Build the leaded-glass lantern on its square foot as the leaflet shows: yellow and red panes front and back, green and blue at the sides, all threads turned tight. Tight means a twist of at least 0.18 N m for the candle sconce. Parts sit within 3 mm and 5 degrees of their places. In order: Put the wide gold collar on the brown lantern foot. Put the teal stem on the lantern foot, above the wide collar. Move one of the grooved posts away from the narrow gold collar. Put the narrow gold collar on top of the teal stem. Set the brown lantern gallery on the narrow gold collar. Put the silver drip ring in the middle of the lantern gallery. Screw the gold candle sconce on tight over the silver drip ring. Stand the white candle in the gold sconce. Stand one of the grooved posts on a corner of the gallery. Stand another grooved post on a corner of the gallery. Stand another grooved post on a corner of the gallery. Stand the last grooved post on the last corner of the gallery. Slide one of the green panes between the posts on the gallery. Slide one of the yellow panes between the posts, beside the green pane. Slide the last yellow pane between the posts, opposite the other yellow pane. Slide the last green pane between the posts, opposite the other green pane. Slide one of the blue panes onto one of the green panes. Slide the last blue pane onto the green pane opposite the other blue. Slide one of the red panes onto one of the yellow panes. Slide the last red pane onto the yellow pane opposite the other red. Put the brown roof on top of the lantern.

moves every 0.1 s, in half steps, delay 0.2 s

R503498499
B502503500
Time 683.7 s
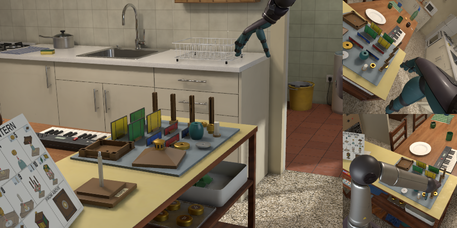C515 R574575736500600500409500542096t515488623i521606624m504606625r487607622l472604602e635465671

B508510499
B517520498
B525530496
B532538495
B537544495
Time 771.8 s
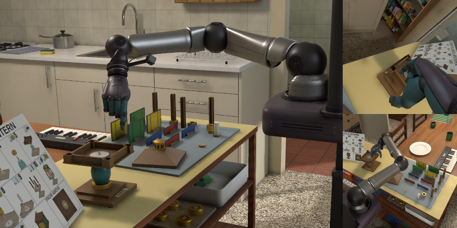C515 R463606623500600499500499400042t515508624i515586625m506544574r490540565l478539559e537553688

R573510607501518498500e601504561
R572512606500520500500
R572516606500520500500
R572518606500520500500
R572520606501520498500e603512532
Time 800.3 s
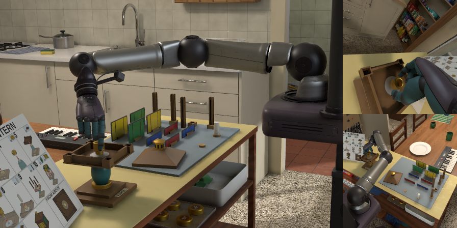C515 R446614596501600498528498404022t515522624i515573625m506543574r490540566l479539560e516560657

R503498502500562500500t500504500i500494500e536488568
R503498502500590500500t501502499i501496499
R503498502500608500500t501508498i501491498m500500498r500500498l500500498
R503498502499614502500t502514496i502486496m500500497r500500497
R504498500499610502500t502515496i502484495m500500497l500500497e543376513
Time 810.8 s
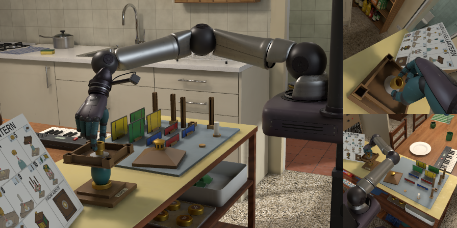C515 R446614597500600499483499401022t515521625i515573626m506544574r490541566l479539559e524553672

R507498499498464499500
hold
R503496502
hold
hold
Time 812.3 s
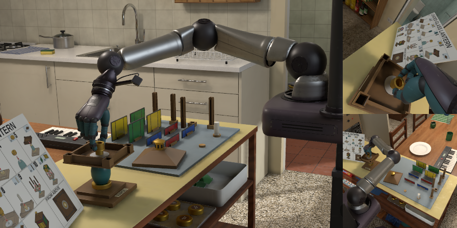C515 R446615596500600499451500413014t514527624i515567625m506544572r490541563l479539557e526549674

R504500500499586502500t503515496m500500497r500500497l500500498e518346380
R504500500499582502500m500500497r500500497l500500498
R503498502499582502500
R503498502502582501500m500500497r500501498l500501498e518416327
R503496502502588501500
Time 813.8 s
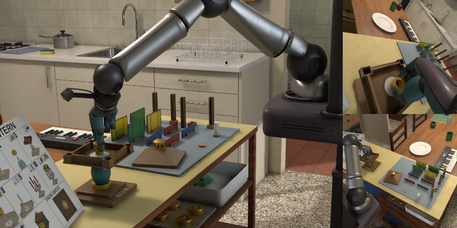C515 R446615597498600501479499598015t513525624i515566625m506545562r490542556l478542551e526518606

Rt506517496
hold
hold
R502498501500492500500t503511498i501491498
R502498501500482500500t500502500i500498500
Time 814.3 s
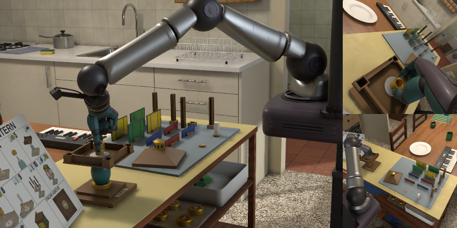C515 R446615596499600501503499600015t514526624i515566625m506545562r490543556l478542551e521527603

R502496501500460500500t499498500i500501500
R502498501501436498500t499496500i500503500
R504498500501408498500i500503500
R506498501500388500500e542424548
R506496501500378500500
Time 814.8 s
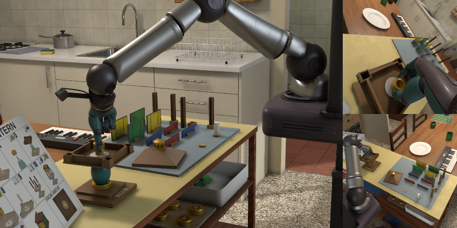C515 R446615597499600501475498597020t513522624i515569625m506545562r490543556l478542551e524521605

R506498501500374500500t501500500i500501500m500499504r500499502l500499501
R505498498500372500500
R505498498500372500500i500501500m500499504e520470596
R505498498497384501500t501500500m500500505r500500502l501498503
R503498502497400501500i500501500m500500506r500499506l501498506
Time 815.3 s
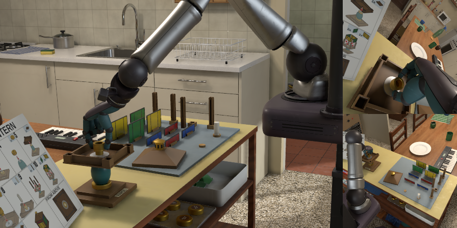C515 R446615597499600501407499537021t514521624i515571625m506544566r490542557l478541552e533506617

R502500501497410501500t501500500m500500502
R502498501499414502500m500500502r500500504
R499496502497416501500m500500502r500500502l501500502
R498492503497418501500r500500502
R500492504497414501500m500500502l500500502e483668646
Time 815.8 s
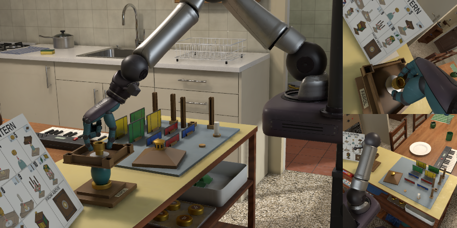C515 R447616596500600500407500464022t515521624i515572625m506543571r490541563l478539558e532511646

R501492503497406501500m500500502l500500501
R500496504496398500500r500499501
R501498503496388500500
R503500502498380499500
R504500500498374499500
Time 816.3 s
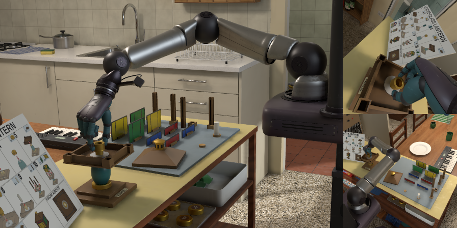C515 R446615597500600499453499412022t515521624i515572625m507543574r490540566l479539560e527544674

R505498498498388499500e436552389
R505498498498428499500
hold
R505496503501490498500
hold
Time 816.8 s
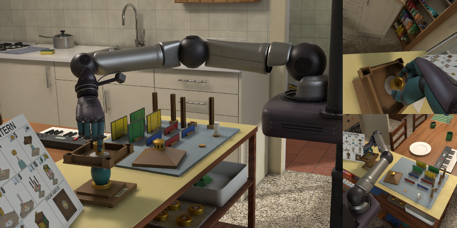C515 R446615596500600498527498404022t515521624i515572625m507543574r490540566l479539560e516561659

hold
hold
R502498501500508500500t500505500i500495500
R502498501500520500500
R503498502502542501500i500494500
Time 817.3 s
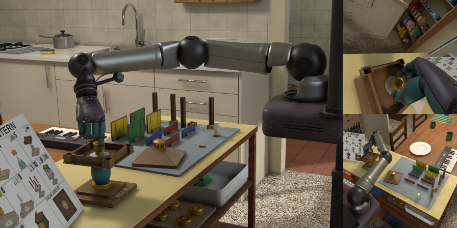C515 R446615596501600498530498404021t515521624i515572625m507543574r490540566l479539560e515561657

R503498502502564501500t500504500i500499500e535484569
R503498502499590502500t501505499i501494499
R503498502499608502500t502510498i502488497m500500497r500500497l500500498
R504498500499614502500t502514496i502482495l501500497e552408554
R504498500499610502500i502483495m500500497r500500497
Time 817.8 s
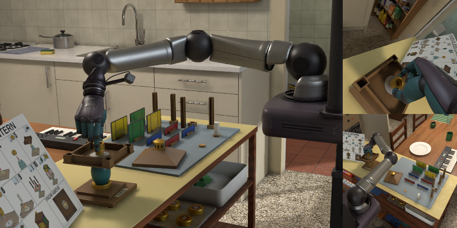C515 R446615597501600499486499401015t514526624i515569626m507543574r490540566l479539560e521557668

R504498500499600502500t502515496i502483495m500500497r500500497l501501497
R504498500499592502500m500500497r500500497
R505498498499586502500m500500497l500500498
R504498500499584502500t503515496m500500497r500501497l500500498
R504498500499582502500e519380325
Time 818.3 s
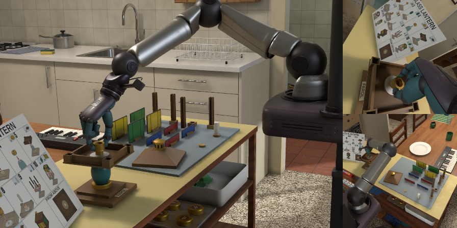C515 R446615596500600499420500441014t514527624i515567625m507543569r490540561l479540555e529531669

R503498502499582502500m500500497r500501497l500501498
R503496502502588501500e515446341
R502496501502604501500
R502496501503618502500m500501498r500501499l500501499
R500496500503626502500e480526395
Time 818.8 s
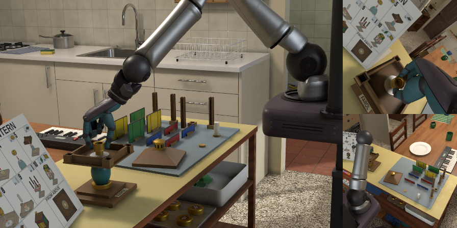C515 R446615597500600499400500501013t514527624i515568625m507543565r490541557l478541552e533506634

R500496500503628502500
R500496500502628501500i502485496m500501499r499501499l500501499
R503496499502628501500
R503496499503628499500e447596443
R503498499503612499500
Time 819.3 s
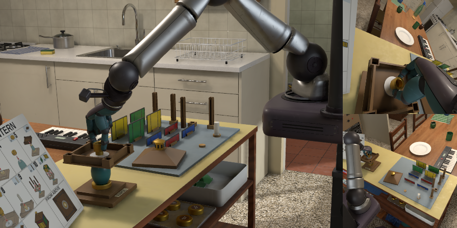C515 R446615597499600500443499582015t514525624i515566625m507545563r490542556l478542551e530511612

R503498499503572499500
Rt505517496r500501500
hold
hold
R502496501500500500500
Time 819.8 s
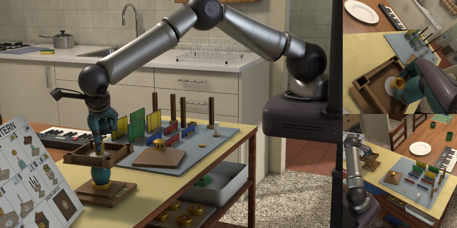C515 R446615597500600502500498600015t513526624i515566625m507545562r490543556l478542551e522526603

R502496501500496500500t503510498i501491498
R502496501500490500500t500502500i500498500
R502496501500476500500t500498500i500502500
R502498501500454500500t500496500i500503500
R502498501500428500500t500496500i500504500
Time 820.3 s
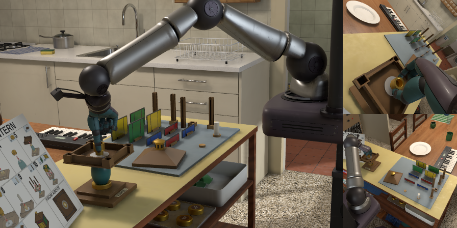C515 R446615596500600502497498600017t514525624i515567626m507545562r490543556l478542551e522526603

R503498502500404500500i500503500e538428539
R504496500499386502500t500499500m500500501r500499501l500500501
R506498501499378502500i500501500m500499505r500498503l501498503
R505498498499374502500t501500500m500498507r500499503l501497504e537444573
R505498498500374500500m500498507r500497504l501498505
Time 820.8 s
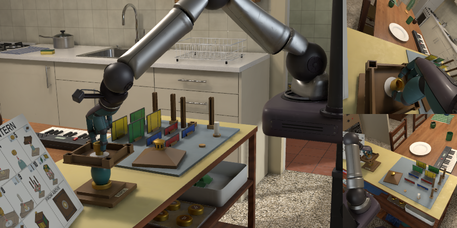C515 R446615597499600501437498578023t514521624i515571625m507545563r490542557l478542551e528513610

R504498500500380500500m500500506r500499505
R504498500498392499500l500500503
R504498500497404501500m499500502r500501503
R502498501497414501500m499500502r500500502l500500502
R501498503497418501500r500500502
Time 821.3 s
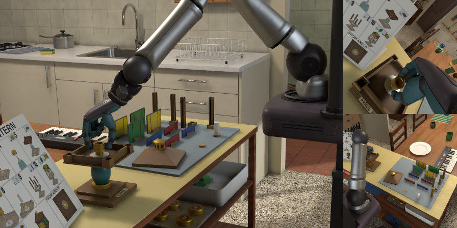C515 R446615596500600501400500499022t515521624i515572626m507544572r490540563l478540557e534505628

R499496502497418501500r500500502e481624684
R498494503497418501500
R500492504497412501500l501499501
R500494504496408500500
R501496503496398500500e470664545
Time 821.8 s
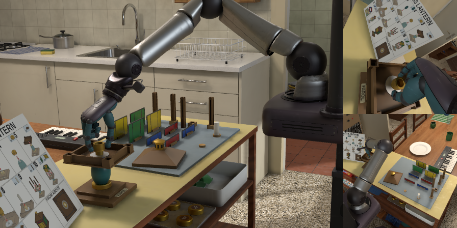C515 R446615596500600500421500439022t515521624i515572626m506543574r490540566l478540559e530524663

R501498503496388500500
R503498502498378499500
R503500502498374499500
R505500498498378499500e429548367
R504500497500386500500
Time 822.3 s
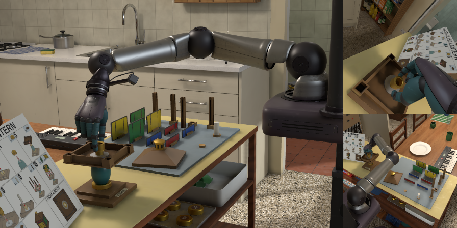C515 R446615597500600499492499400022t515521624i515572626m506543574r490540566l479539560e523555671

R505498498500402500500
R505494498501436498500
hold
R505496503503490499500
hold
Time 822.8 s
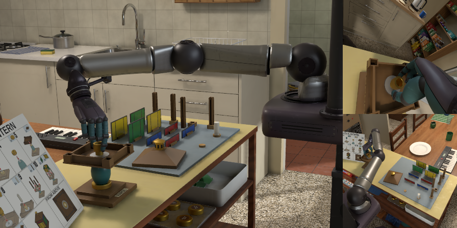C515 R446615596501600498560498420022t515521624i515572626m506543574r490540566l479539560e511562642

hold
hold
hold
R504498500500502500500t500502500i500498500
R504498500500506500500t500505500i500494500
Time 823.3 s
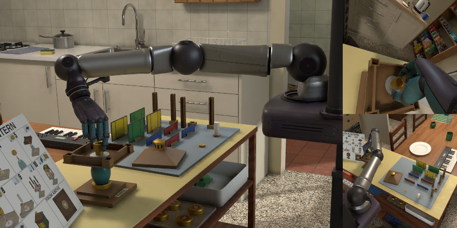C515 R446615597501600499561498421022t515521624i515572626m506543574r490540566l479539560e510562639

R504498500500514500500t500505500
R503498502500528500500t500505500i500494500
R503498502500544500500t500504500i500499500e518500574
R503498502500572500500t502510498i502487497m500500499r500500499l500500499
R503498502499598502500t503521494i504476492m500500497r500500497l500500497
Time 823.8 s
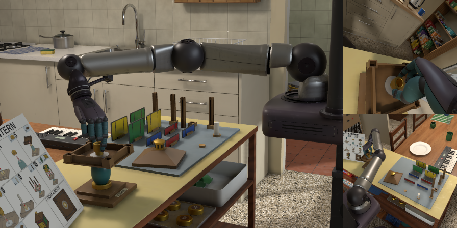C515 R446615596502600499552498415016t514525625i515569626m506543574r490540566l479539560e511562643

R503498502499614502500t504530488i505467486l501500497e563468633
R505496503499616502500t504529489m500500497r500500497
R503496502497594501500t504530489i504467486m500500497r500500497l501501497e551456574
R503496502497566501500t505529489m500500497
R503496502497546501500t506530489m500500497r500500497
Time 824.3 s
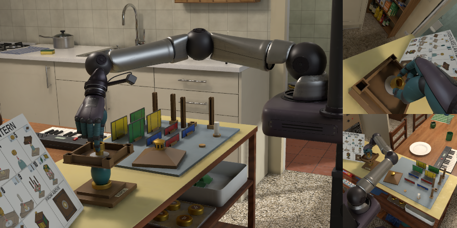C515 R446615596501600500480500402013t514528624i517567626m506543570r490540563l479539557e522556669

R503496502499538502500m500500497r500501497l500500498
R503496502499538502500
R503496502499538502500t505530488i505468487m500500497r500501497l500500498
R503496502502544501500
R503498502502560501500
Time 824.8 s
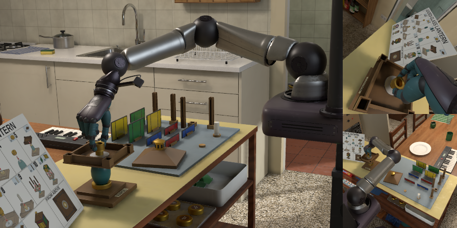C515 R446615596500600498447498416013t514527624i516567626m506543566r490541559l479540553e527547675

R503498499502576501500i506468487m500501498r500501499l500501499
R504498500500582500500e514352380
R504498500500582500500
R504498500500582500500m500501500r499501499l500501499e516388331
R502496501499578502500
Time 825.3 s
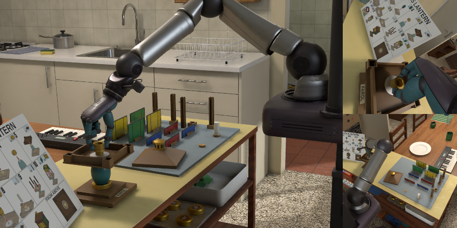C515 R446615596499600499412499452013t516528624i515567626m506544563r490542557l478541552e530523662

R502496501499570502500
R502496501502562501500
R502496501502558501500
R502496501502558501500
R502496501502558501500
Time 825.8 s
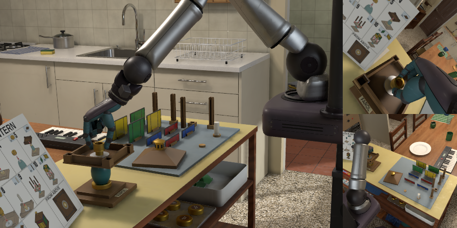C515 R446615597499600499400499504014t516527624i515567626m506545563r490543556l478542551e534505631

R503496499502548501500e492510466
R503496499500536500500
R502496501500524500500
R502496501500520500500
R502496501500520500500t502530489r500501500
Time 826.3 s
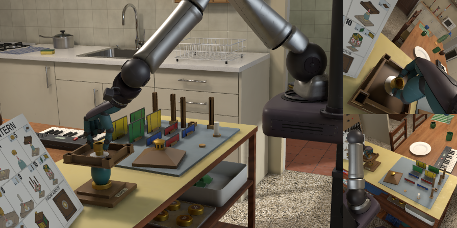C515 R446615596498600500408498540014t516527624i515566626m506545563r490543556l478542551e533506620

R502496501500520500500
R502496501500526500500
R503498502502538501500
R503498502502550501500
R503496502500556500500
